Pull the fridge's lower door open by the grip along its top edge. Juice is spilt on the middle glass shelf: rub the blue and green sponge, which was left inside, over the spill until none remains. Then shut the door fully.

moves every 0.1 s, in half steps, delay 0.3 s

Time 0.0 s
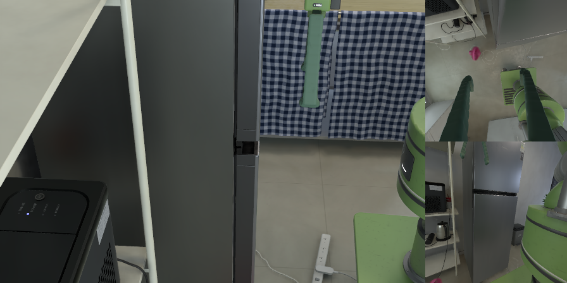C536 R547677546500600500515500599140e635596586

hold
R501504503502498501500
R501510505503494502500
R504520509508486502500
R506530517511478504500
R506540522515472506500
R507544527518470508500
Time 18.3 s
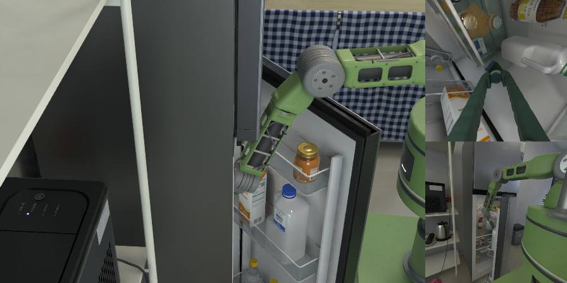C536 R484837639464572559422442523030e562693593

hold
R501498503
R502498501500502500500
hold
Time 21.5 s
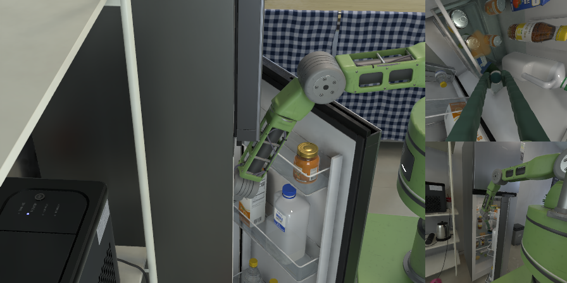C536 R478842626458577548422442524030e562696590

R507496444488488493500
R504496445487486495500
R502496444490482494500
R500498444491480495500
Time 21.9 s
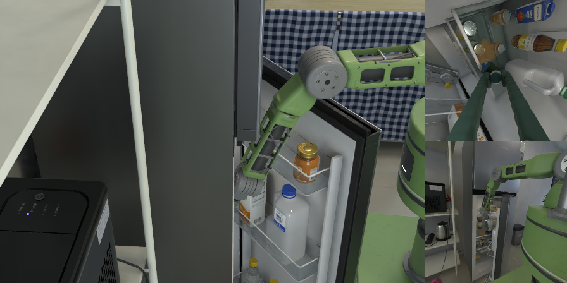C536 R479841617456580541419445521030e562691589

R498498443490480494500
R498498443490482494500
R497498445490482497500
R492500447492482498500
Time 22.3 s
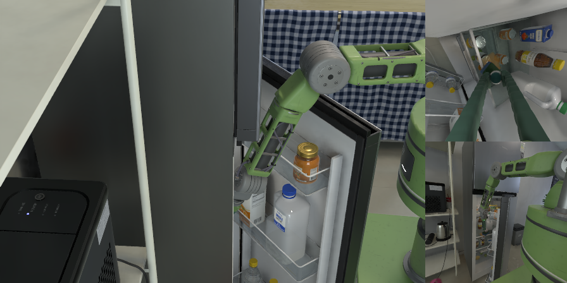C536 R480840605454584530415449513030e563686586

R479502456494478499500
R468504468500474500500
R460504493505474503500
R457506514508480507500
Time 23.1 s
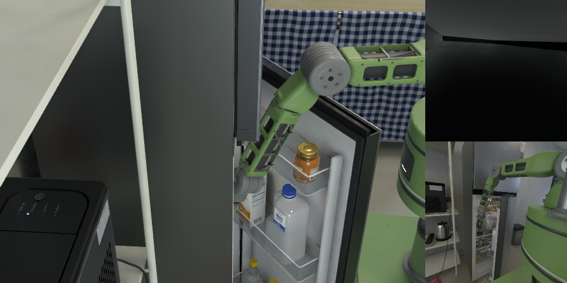C536 R471840593448584516414450487030e563687585

R512504563506516501500
R520504553504518500500
R533502531498522499500
R541498505493524496500
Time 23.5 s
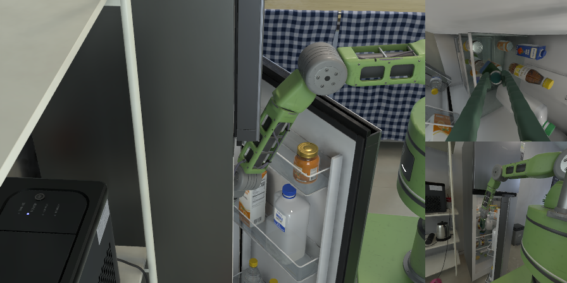C536 R470841605448582523415448494030e562689590

R536496477492516493500
R523496456491504492500
R510498446490494494500
R501498443490486497500
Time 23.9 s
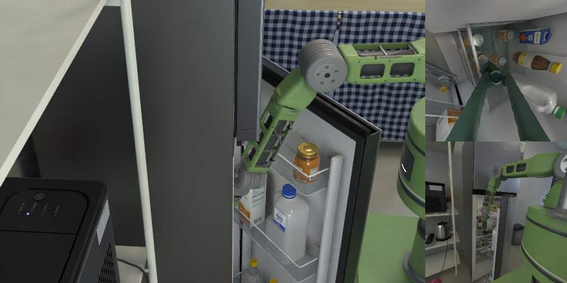C536 R477840609452583529415448507030e562687590

R495498441492484498500
R488500445493484496500
R475502460498480499500
R464504479502476504500
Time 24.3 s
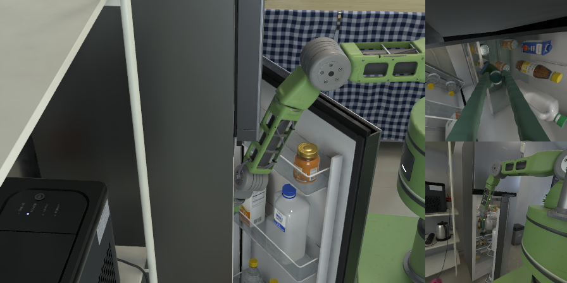C536 R479839598453585522413451505030e563684586

R462506506504482505500
R468506532506492506500
R482506552506506506500
R494504559506516506500
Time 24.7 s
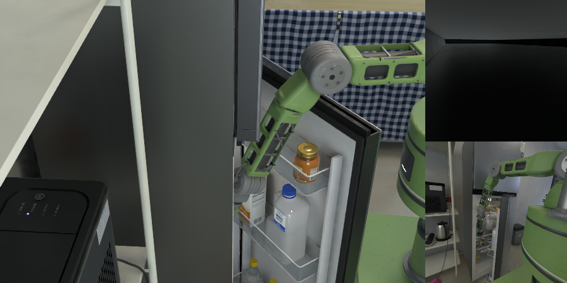C536 R474840591450585516413451492030e563685584

R502504561504520505500
R505506563504520505500
R506506561505518503500
R507506560505516503500
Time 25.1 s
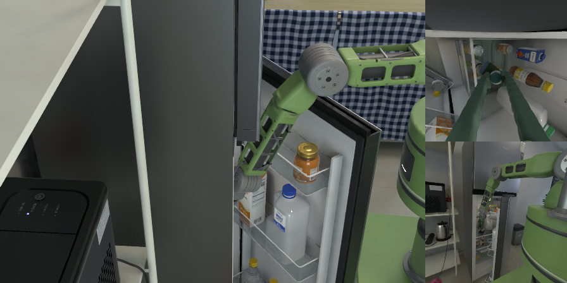C536 R470840601448582522415448495030e562689588

R511504557503518502500
R515504557503520502500
R518504557504520500500
R520504553504518500500
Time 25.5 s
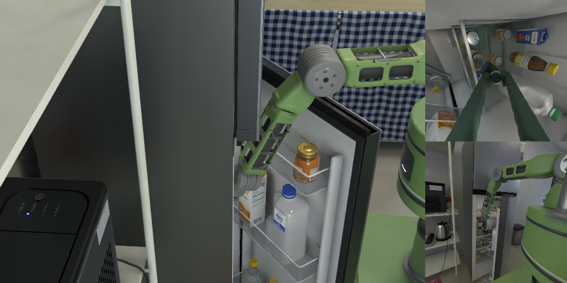C536 R471841614448580531417445504030e562691591

R518504541502516501500
R514502529502512501500
R507502516
hold
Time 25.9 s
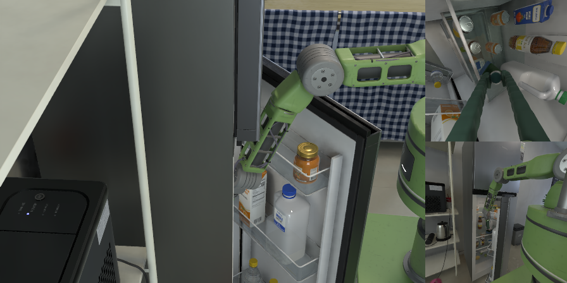C536 R475842625452578540419443514030e562693594

R501502503500502500500
hold
hold
R503490495503502499500
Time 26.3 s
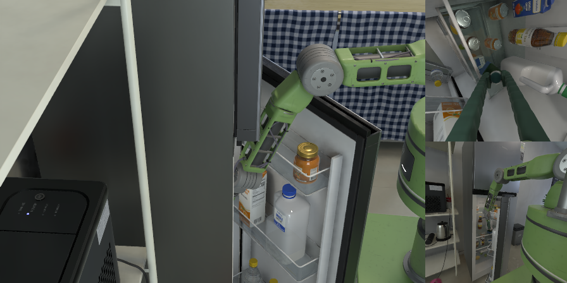C536 R476842628453578542420443516030e561693595

R508478486504506500500
R522468474505510499500
R537460459505510496500
R559466449502500485500
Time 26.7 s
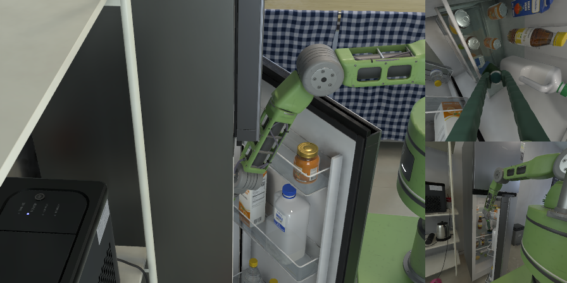C536 R477841627453577544420442517030e562693594

R577476443499490474500
R581474440497486468500
R579464439496486470500
R575454437494486474500
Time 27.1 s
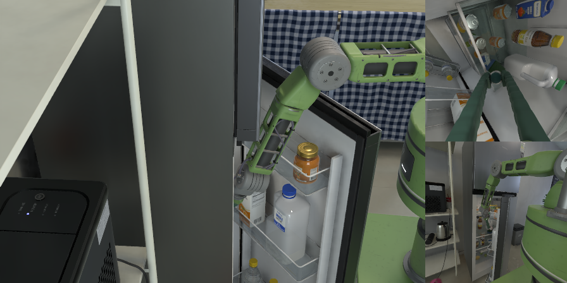C536 R487834618460579546417448517030e563684587

R572448442491490476500
R573444445489496480500
R572442451488500481500
R569444457486506485500
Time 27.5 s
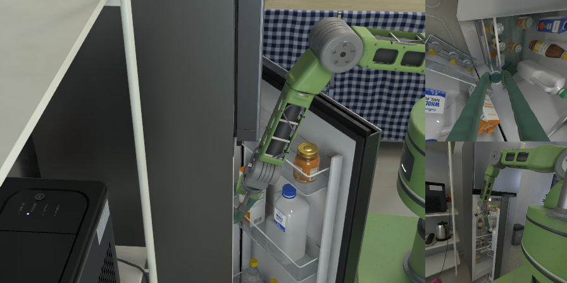C536 R504826605472587540407466509030e567668581

R562450464486510488500
R543462477491510492500
R527476485493508496500
R513488494
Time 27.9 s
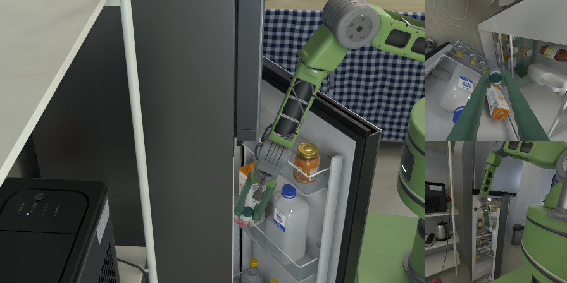C536 R519814595483593531404477514030e573651578

R503496499
hold
hold
R507490495498504499500
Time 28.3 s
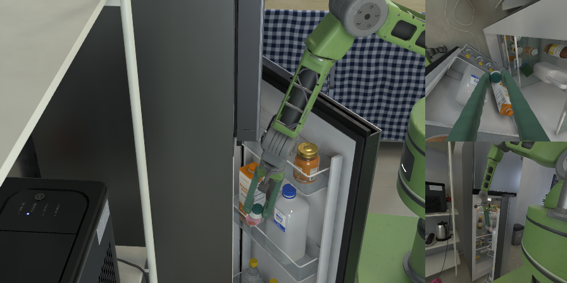C536 R524809592486595528404481519030e577644579

R518478489495508497500
R526458483490516497500
R534444478485524498500
R530430476482528499500
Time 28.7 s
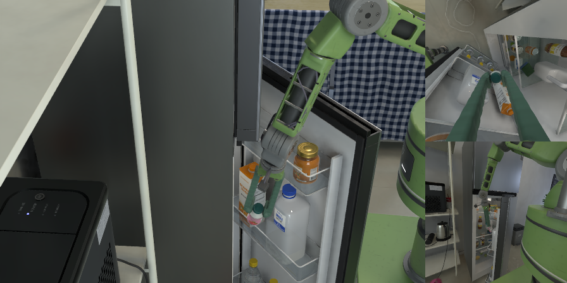C536 R525808591488595527404481521030e577643579

R524424479482530499500
R518424480482532499500
R514424483482534499500
R512422484481534501500
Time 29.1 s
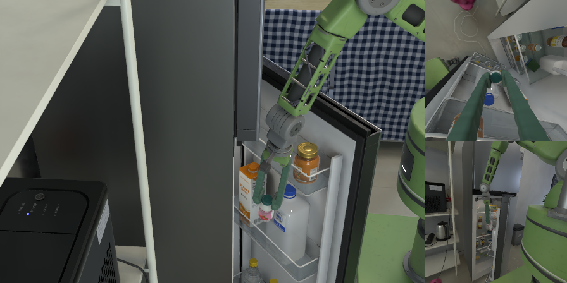C536 R532795587492598518409485540030e584632582

R509420484479532500500
R507418488479530500500
R503414490479530500500
R501408494479530500500
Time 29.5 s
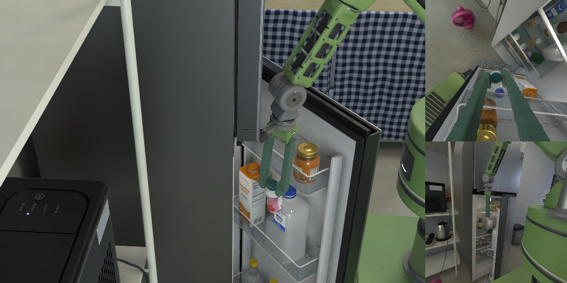C536 R535778583494600506423492563030e594619587

R500402500477528500500
R497400512478526501500
R498400527480522502500
R501408547486514504500
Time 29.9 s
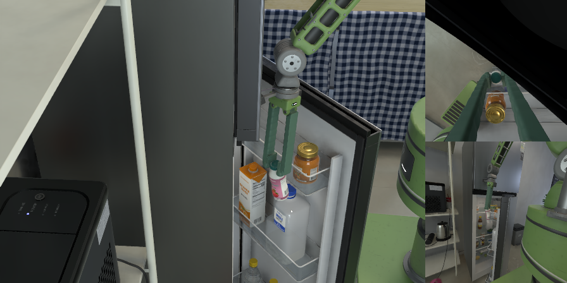C536 R535759581493599491439503579030e606609594

R504424565493506505500
R510450582500500504500
R516478592507496504500
R518502589511494502500
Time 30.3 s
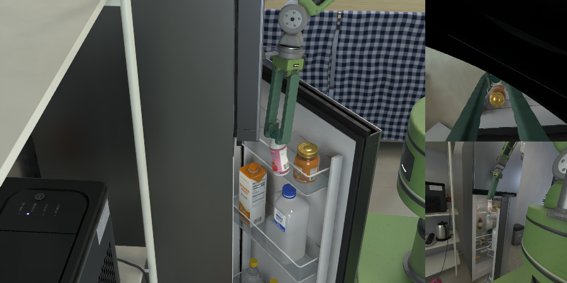C536 R535738589488597479450513586030e620600601

R519522583512492503500
R514544580511494504500
R509560577508496507500
R503560566505500507500
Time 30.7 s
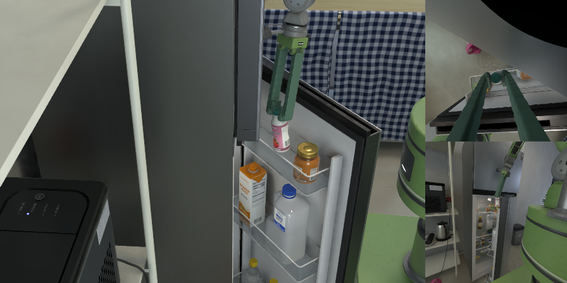C536 R539734608486597482447508584030e627597607

R499552550505504507500
R497538529
R497528510
R496520500
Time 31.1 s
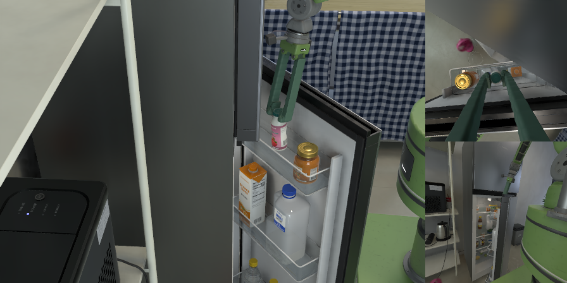C536 R540746623481597485445502584030e624600613

R497514498
R498508499
hold
hold
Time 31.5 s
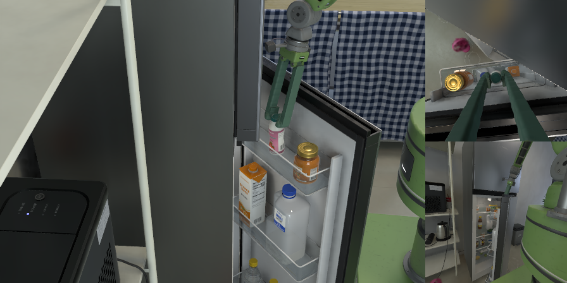C536 R539752625480597487446500584030e620602615

R501502498500500500524
hold
hold
R500502500500500500500
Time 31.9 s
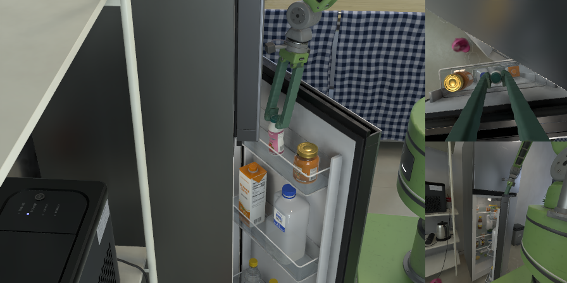C536 R539753625480597487446500584030e619602616

hold
hold
hold
hold
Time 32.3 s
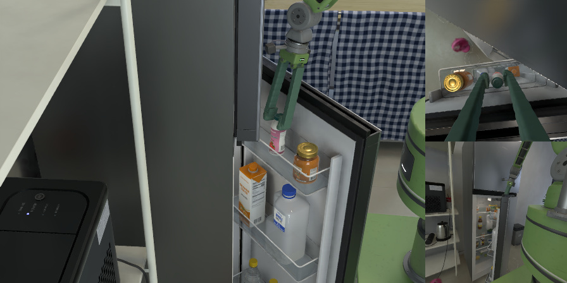C536 R539753625480597487446500584047e619602615

R502494501
R503484502
R507470504
R509456505
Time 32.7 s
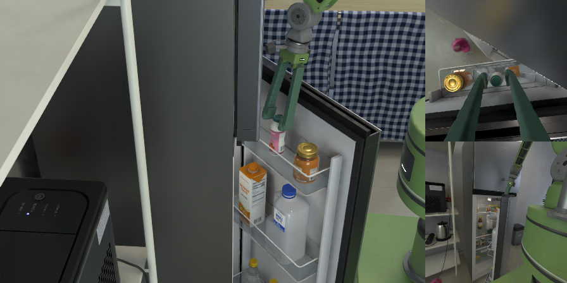C536 R539753625480597487446500584054e619602615

R510448506
R512446507
R513436510
R516422512
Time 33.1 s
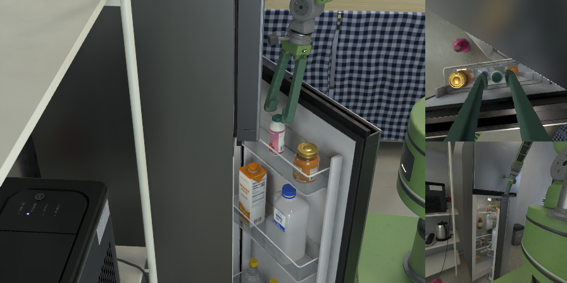C536 R541745626480597487446500584054e624600614

R519416511
R517420510
R513436510
R508458507
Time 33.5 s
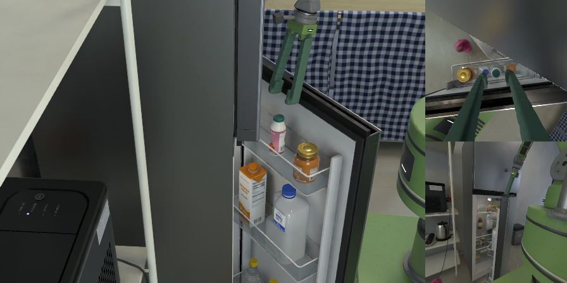C536 R544730628479597487446500584054e634595612

R503476502
hold
R500500500
hold
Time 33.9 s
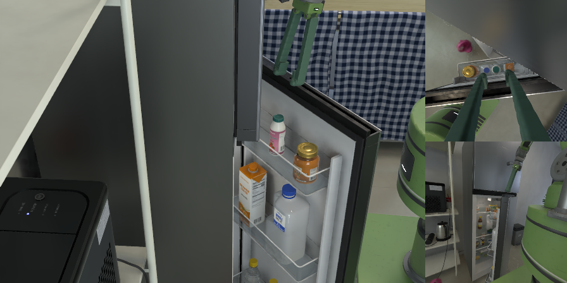C536 R547718630479597487446500584054e643593609

hold
R512500500501500498500
R529500498502500497500
R557498498505500491500
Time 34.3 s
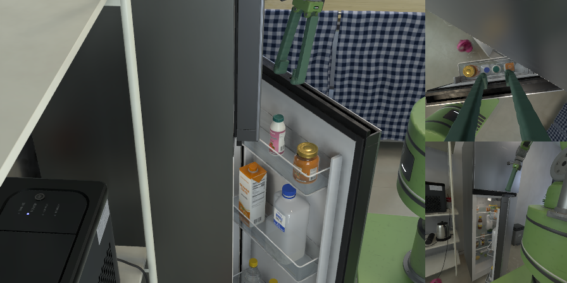C536 R547717630480597487446500584054e643593609

R580496498509500489500
R596496498511500485500
R603496497510500483500
R606500496508500482500
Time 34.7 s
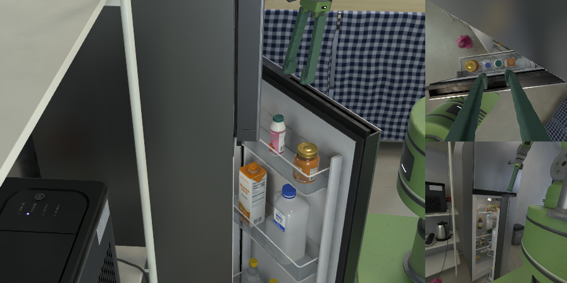C536 R556717630484598490446500584054e647592607

R601506496510500483500
R573530494508500486500
R538556494503500490500
R507572495501500494500
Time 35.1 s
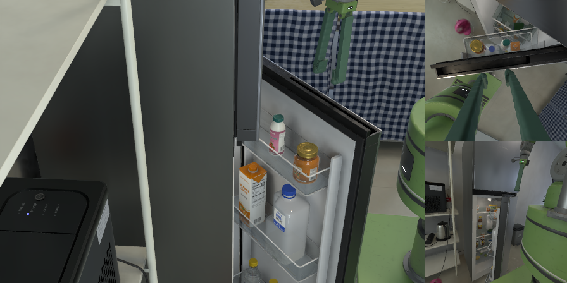C536 R578717629494600497446499584054e661590602

R492572491
R481552485500502500500
R473532480498506503500
R466514476497508505500
